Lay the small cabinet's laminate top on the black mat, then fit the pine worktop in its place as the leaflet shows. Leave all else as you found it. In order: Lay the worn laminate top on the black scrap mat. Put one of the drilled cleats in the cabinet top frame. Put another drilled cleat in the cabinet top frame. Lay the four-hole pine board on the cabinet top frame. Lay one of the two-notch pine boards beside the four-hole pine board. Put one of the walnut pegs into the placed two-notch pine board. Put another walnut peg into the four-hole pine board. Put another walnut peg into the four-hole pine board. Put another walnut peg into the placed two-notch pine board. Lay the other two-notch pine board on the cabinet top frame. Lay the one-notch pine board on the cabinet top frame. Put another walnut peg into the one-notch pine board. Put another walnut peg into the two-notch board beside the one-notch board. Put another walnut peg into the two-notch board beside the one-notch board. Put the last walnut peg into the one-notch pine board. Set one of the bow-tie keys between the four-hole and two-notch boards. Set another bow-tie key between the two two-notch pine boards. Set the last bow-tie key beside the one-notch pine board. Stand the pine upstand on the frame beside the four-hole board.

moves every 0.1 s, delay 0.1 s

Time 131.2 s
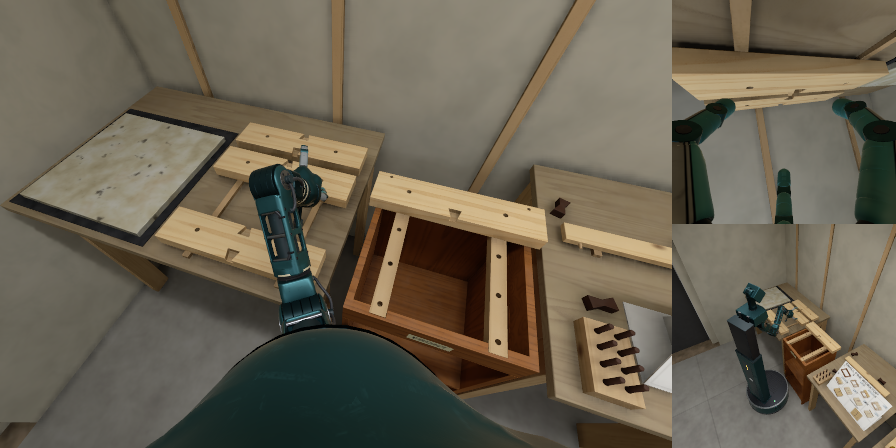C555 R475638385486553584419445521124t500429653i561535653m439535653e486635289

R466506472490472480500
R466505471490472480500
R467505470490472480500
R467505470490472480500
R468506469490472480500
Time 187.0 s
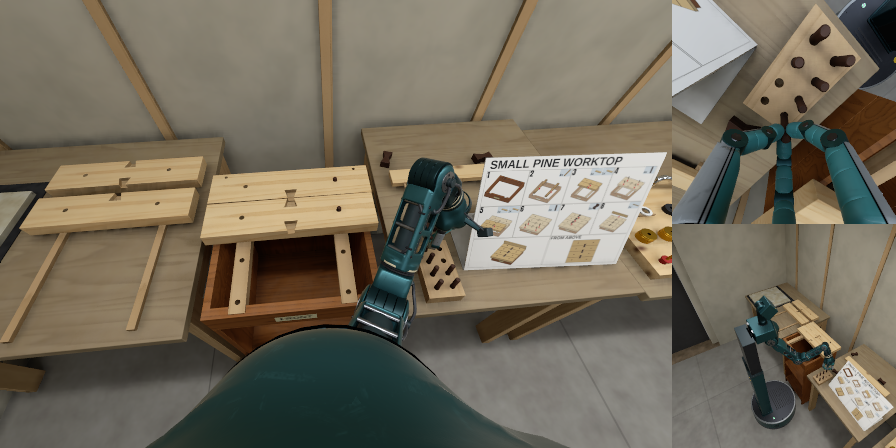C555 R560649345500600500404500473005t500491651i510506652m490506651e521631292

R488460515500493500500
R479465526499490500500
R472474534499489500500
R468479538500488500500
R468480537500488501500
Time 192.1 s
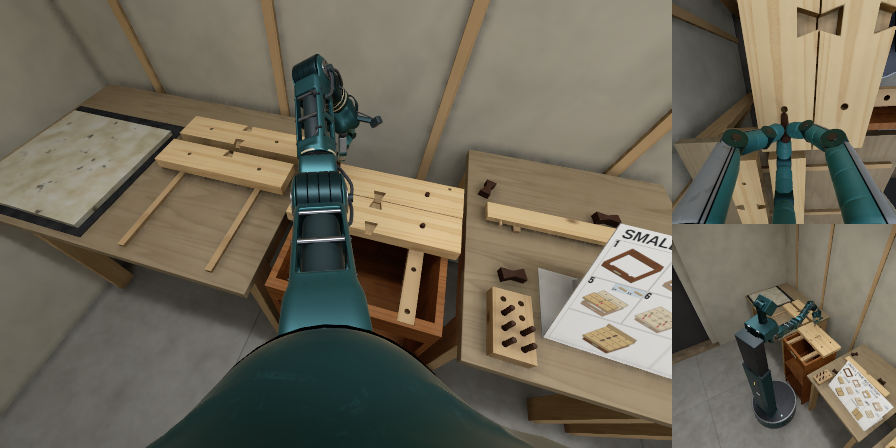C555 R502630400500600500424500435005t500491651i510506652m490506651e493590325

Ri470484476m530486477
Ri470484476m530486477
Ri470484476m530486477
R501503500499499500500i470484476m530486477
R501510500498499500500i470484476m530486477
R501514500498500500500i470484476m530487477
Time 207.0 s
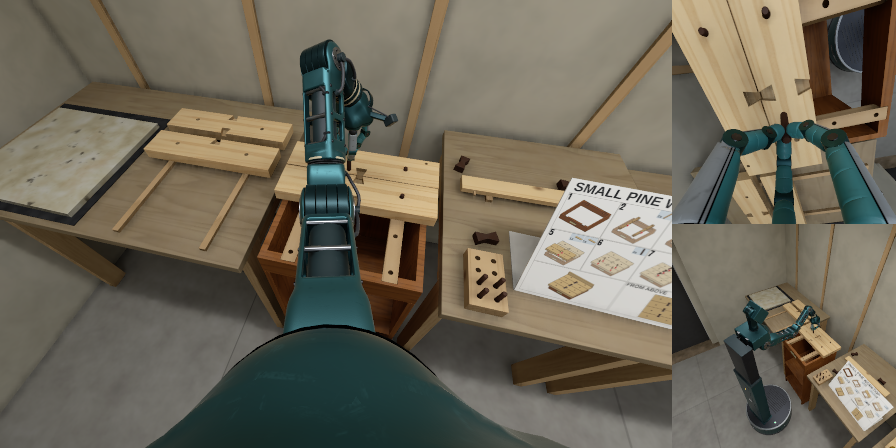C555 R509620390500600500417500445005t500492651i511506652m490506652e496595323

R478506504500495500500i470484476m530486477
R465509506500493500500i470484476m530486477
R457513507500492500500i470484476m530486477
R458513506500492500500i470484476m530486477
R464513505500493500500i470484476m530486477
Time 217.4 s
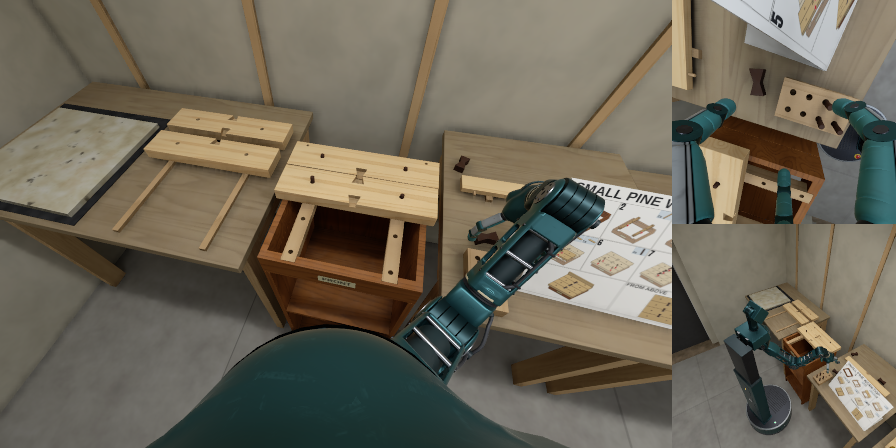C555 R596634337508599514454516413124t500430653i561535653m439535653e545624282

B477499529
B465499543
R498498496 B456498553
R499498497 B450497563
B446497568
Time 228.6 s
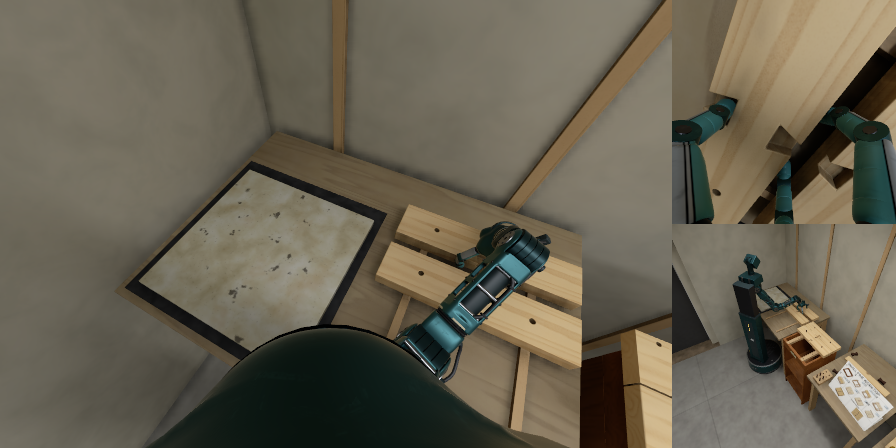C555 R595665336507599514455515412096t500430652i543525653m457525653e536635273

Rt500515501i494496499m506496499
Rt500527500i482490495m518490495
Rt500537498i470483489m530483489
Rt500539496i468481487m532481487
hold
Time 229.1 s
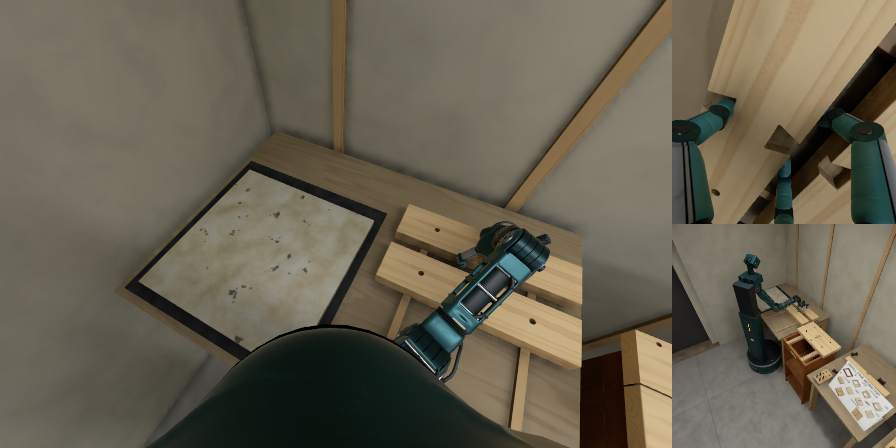C555 R595665336507599513455515412088t500430652i537522652m463522652e536635274

hold
R501492502i472484489
R501484502
R501471502
R500461501
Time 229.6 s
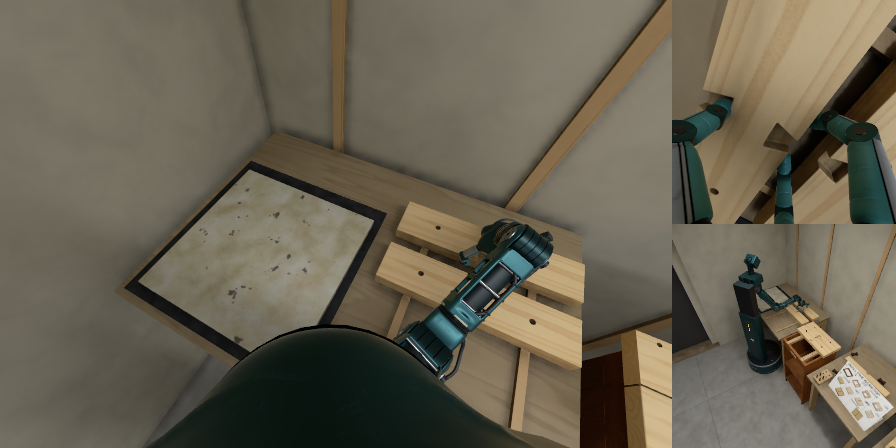C555 R595662336506599512455514412081t500428651i532519651m467519651e536634274

R500457501502496499500
R500461503501491500500
R500467508500486500500
R500472512499483500500
R500473513499482500500
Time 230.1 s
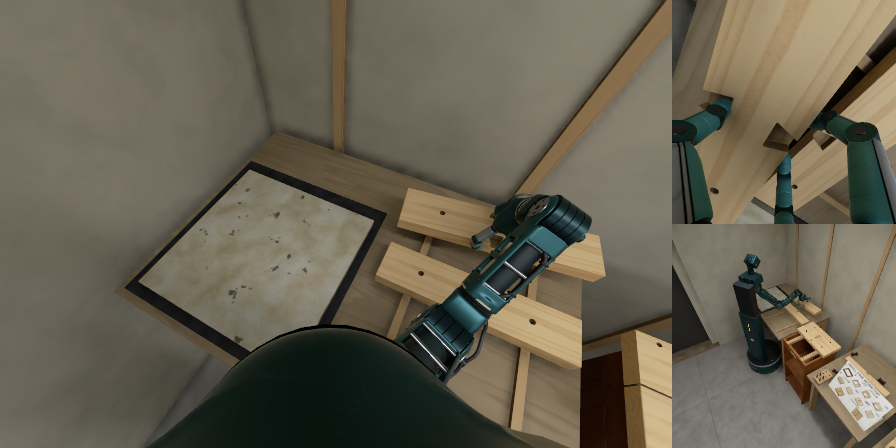C555 R595644339504599512470513406081t500428651i532519651m468519651e544627279

R499473513500482500500
R498473512500483500500
R498476511500485500500
R499482508501489500500
R500488504502493500500
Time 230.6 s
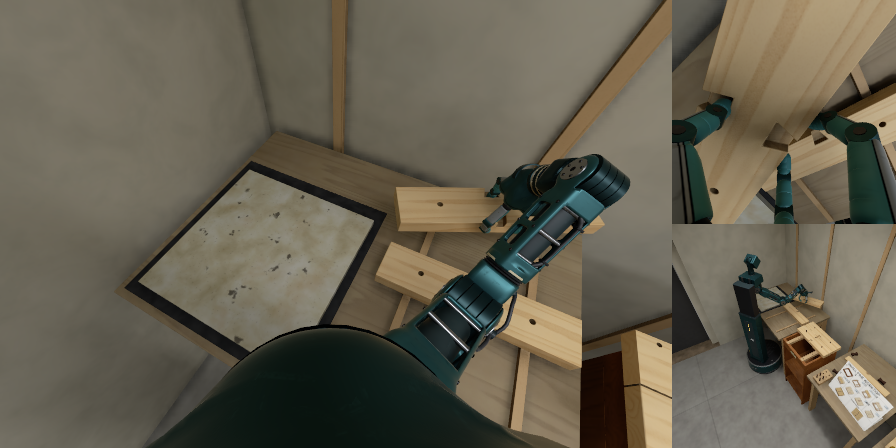C555 R594632345500600509501509400080t500428651i532518651m468518651e552614287

R500492501
R499494500502499500500
R499495500
hold
hold
hold
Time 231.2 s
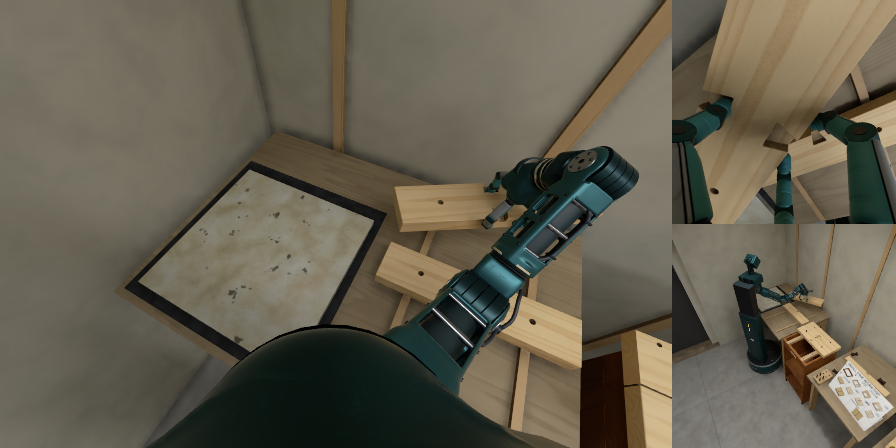C555 R594630347499600510506510401080t500428651i532518651m468518651e554612288

hold
hold
R499495498
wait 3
B497500503
B486500511
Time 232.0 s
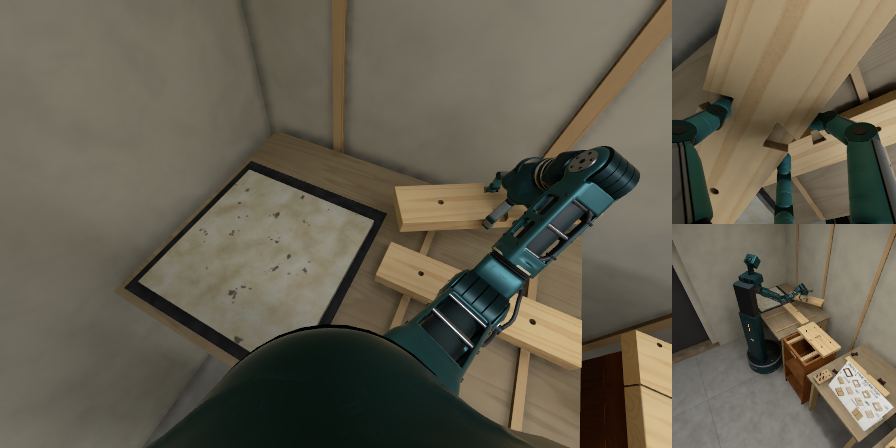C555 R594630346499600510505510401080t500428651i532518651m468518651e554612288

B472499522
R498494496502499500500 B459499532
R497493494 B449498538
B443498544
B441498546
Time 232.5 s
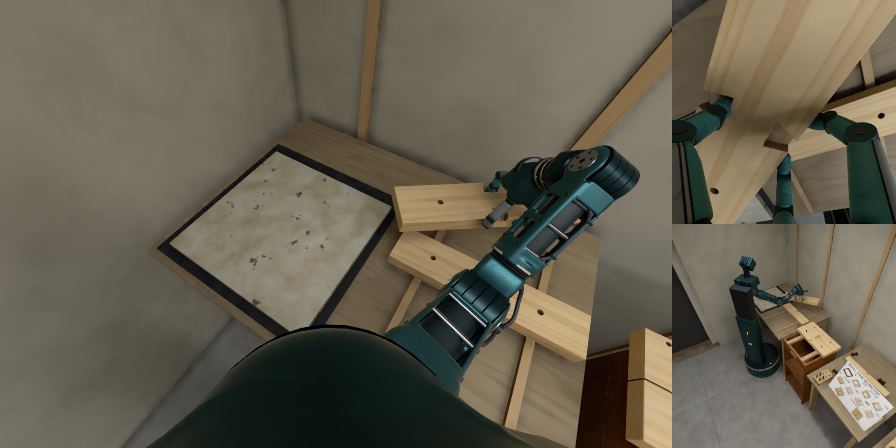C555 R594630346499600510506510401080t500428651i532518651m468518651e555612291

B444498545
B450498541
B460499533
B473499521
B487500510
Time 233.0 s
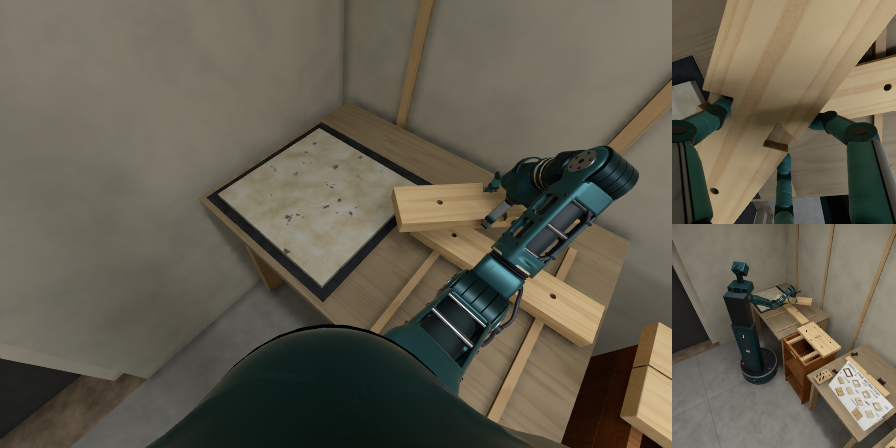C555 R594630347499599510506510401080t500428651i532518651m468518651e554612291

R501499502 B493500498
B486500487
B474501476
R501493493502501500500 B462501465
B451502456
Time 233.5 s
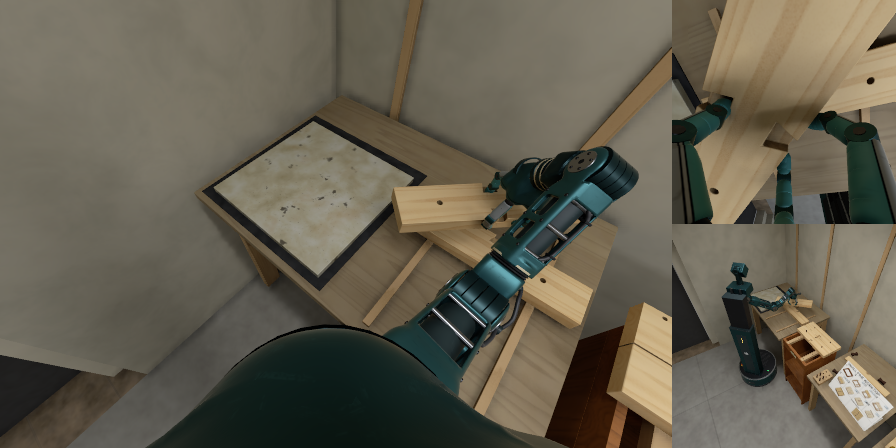C555 R594631345499600509506509401080t500428651i532518651m468518651e553612289

B443503449
B439503445
R499497499 B437503444
B436503443
B438503445
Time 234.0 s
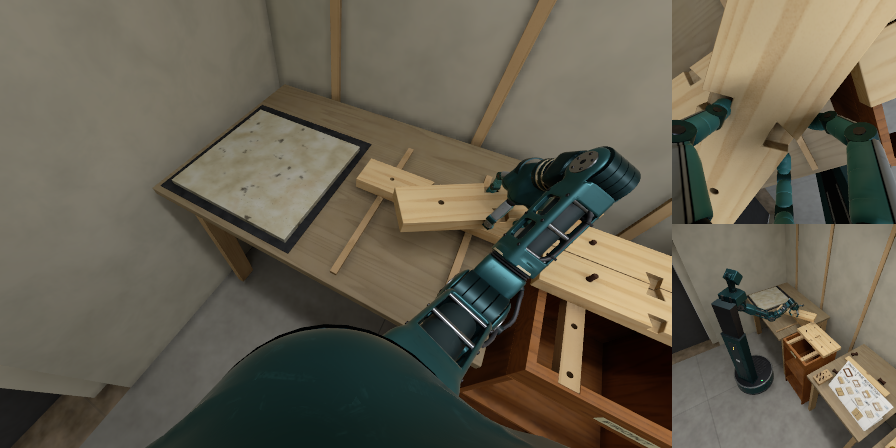C555 R594630346499600510505510401080t500428651i532518651m468518651e552612292

B443503449
R498496500 B451502456
B461502466
B471501475
R497498504 B483501486
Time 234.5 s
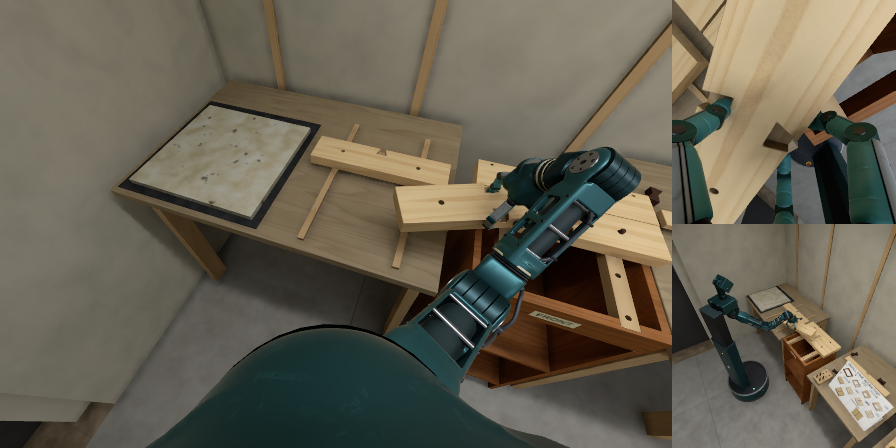C555 R594630346499599510505510401080t500428651i532518651m468518651e553612291

R497497503 B496501494
B506501489
B513500473
R501498500 B520500455
B525499442
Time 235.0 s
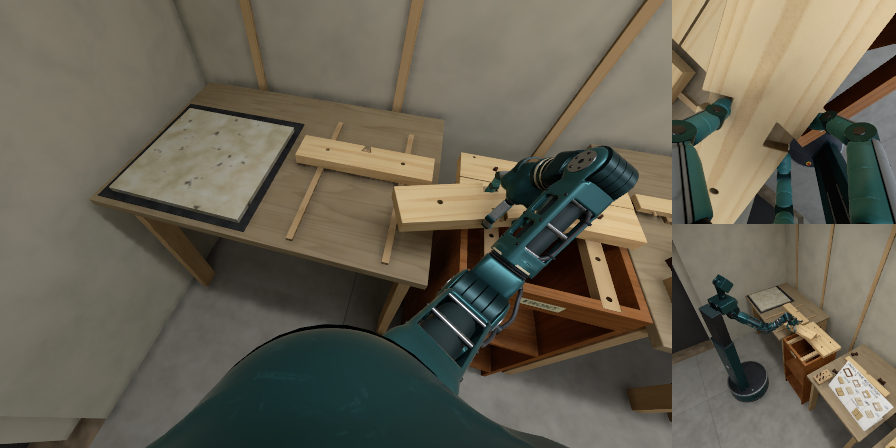C555 R594630346500600510506510401080t500428651i532518651m468518651e553612288

R502497498 B529499433
B531499430
B530499431
R499496500 B527499434
B524499443
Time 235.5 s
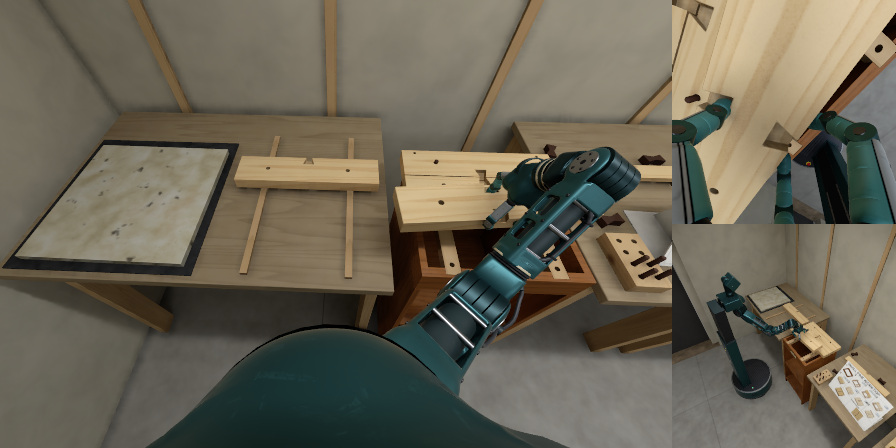C555 R595630346499600510505510401080t500428651i532518651m468518651e552612287

B518499457
R499496498 B511500474
R497496499 B504500491
R496495499
hold
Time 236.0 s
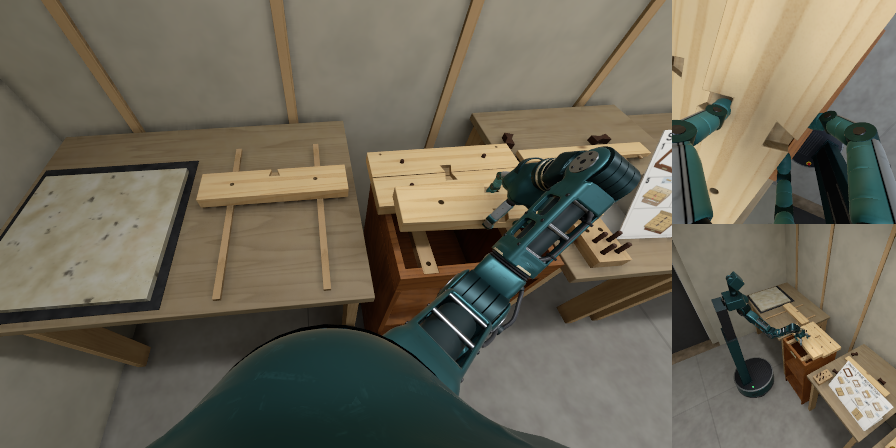C555 R594630346499600510505510401080t500428651i532518651m468518651e553612288

hold
hold
hold
hold
hold
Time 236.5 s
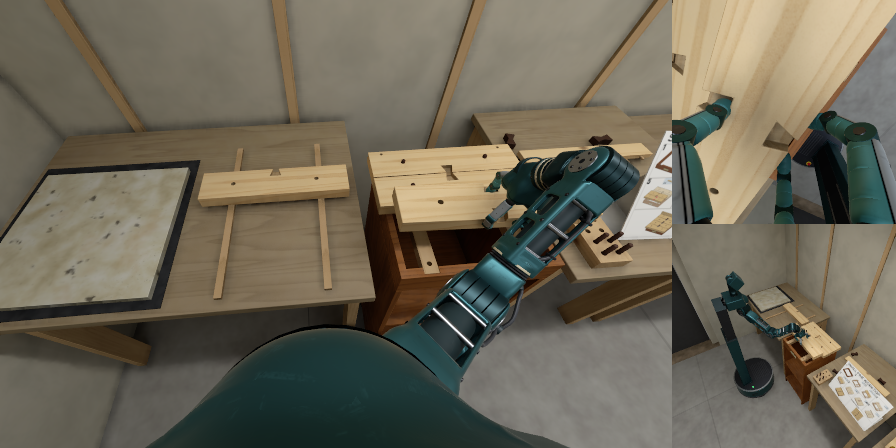C555 R594630346499600510505510401080t500428651i532518651m468518651e553612288

hold
hold
R495505502501499500500
R491515506501498500500
R490523507500498500500
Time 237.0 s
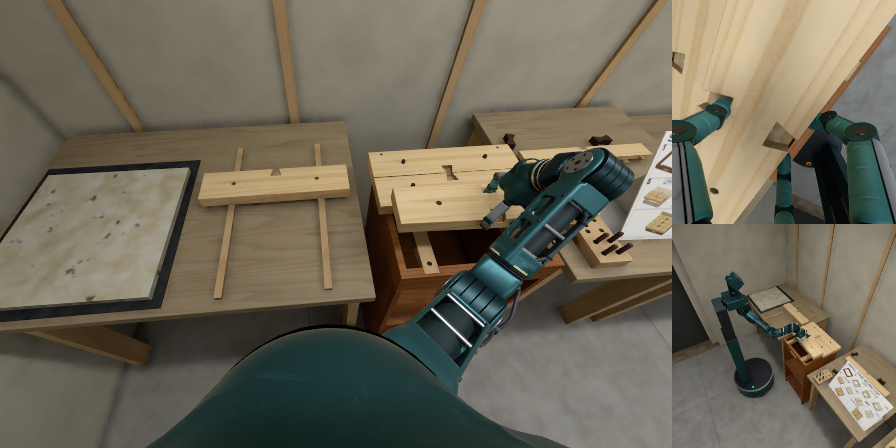C555 R593632347499600510506510401080t500428651i532518651m468518651e553612288

R491526506500498500500
R494526503
R498523500
R500516499
R499509499
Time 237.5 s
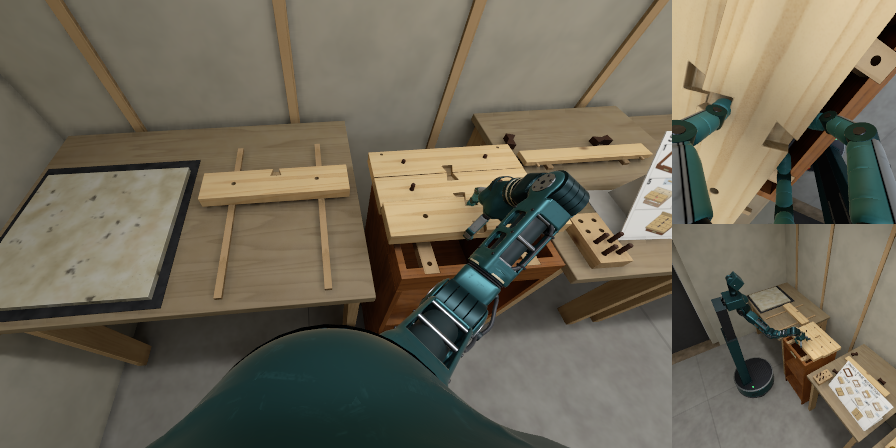C555 R590647349499600508509508401080t500428651i532518651m468518651e548618287

R499503499
R499500499
hold
R500497499
hold
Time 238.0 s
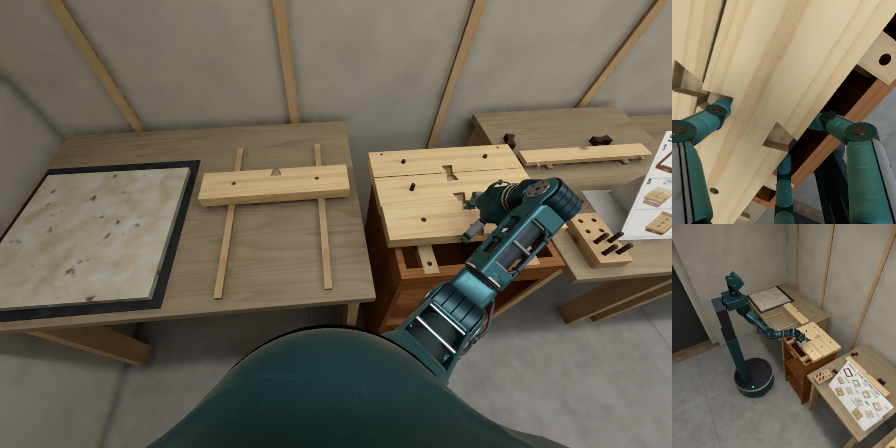C555 R590650350499600508509508401080t500428651i532518651m468518651e547620286

hold
R499499502501499500500
R499503505
R499503505
R499501503
R499500501
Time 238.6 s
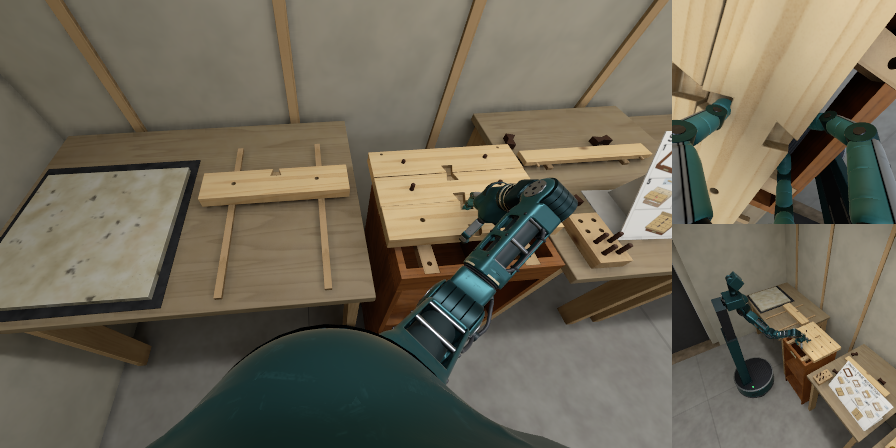C555 R590652351499600508509508401080t500428651i532518651m468518651e547619287

R499499500
R499498499
hold
hold
hold
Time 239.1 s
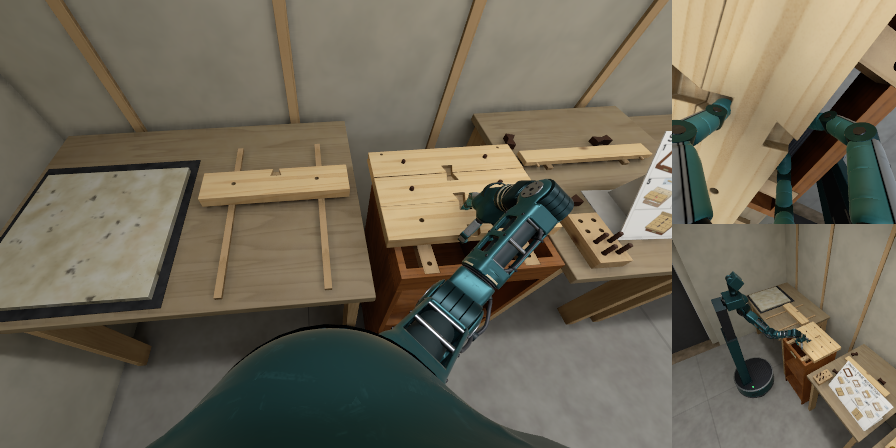C555 R590654352499600508509508401080t500428651i532518651m468518651e547620287

R500496500
R500495500
R499496500
R499497500
hold
hold
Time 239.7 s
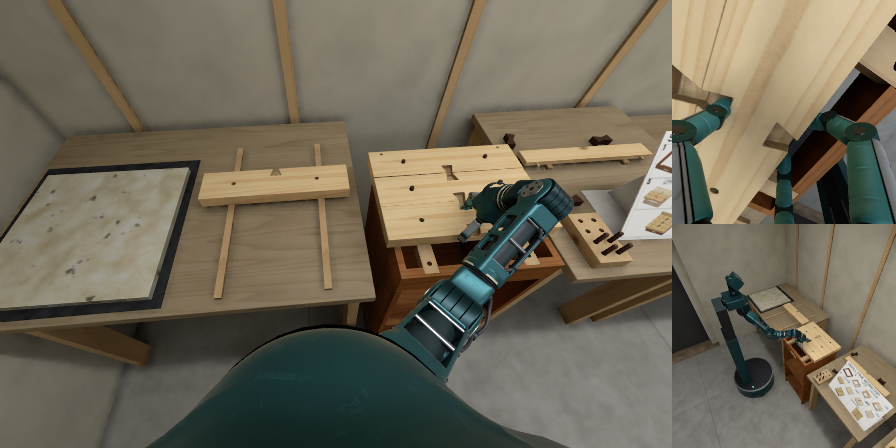C555 R590653352499600508510508401080t500428651i532518651m468518651e547619287

R499500500500500500500t500535500i481489493m519489493
Rt500520504i501501502m499501502
Rt500502503i526515503m474515503
Rt500495502i532519501m465520501
Rt500493500i535520496m465520496
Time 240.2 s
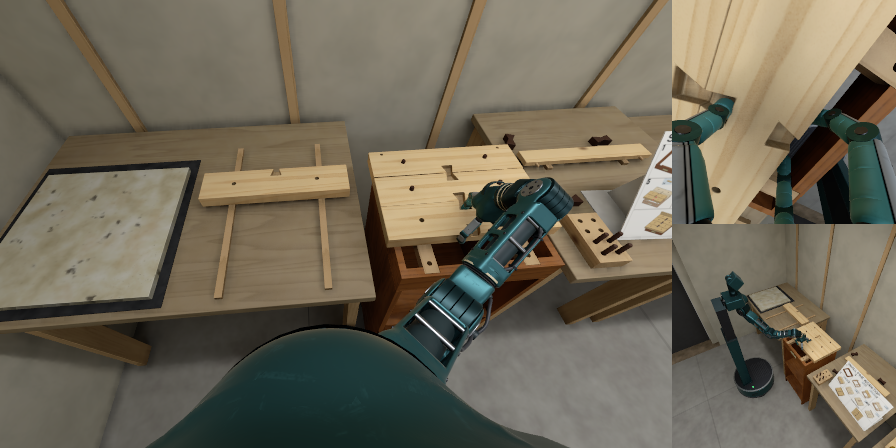C555 R590653353499600508510508401101t500429653i545526655m455526655e547619288

Rt500492499i517510497m484509497
Rt500494499i505503499m496502499
hold
Rt500497499
R500500500t500500499
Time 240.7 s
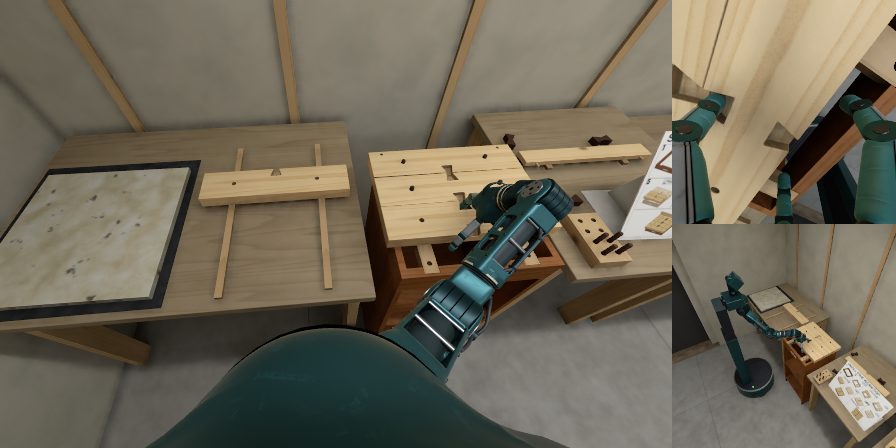C555 R590653352499600508510508401142t500418652i568539653m432539652e547619288

hold
Rt500502500
Rt500503501
Rt500504501
hold
Rt500503501
hold
R500501500
hold
R500501500
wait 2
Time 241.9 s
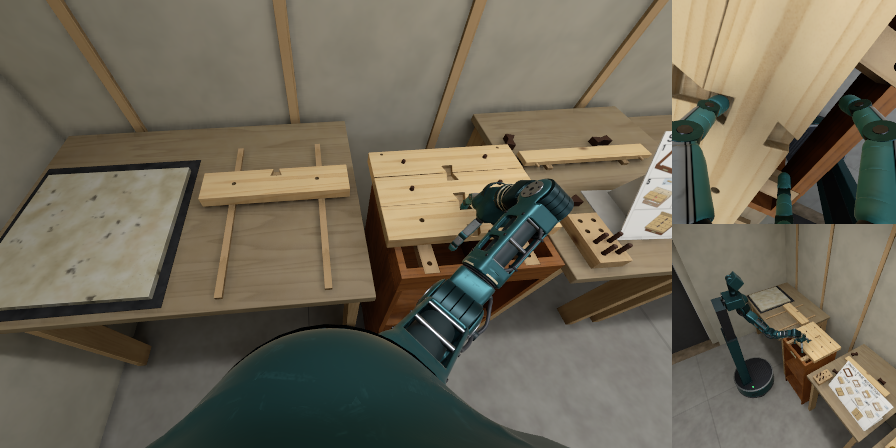C555 R590653352499600508510508401139t500422652i568539653m432539653e547619288

R500489500t500502501
R500476500
R500471501500499499500t500501500
R499474501500496497500t500499499
R495479502501488490500
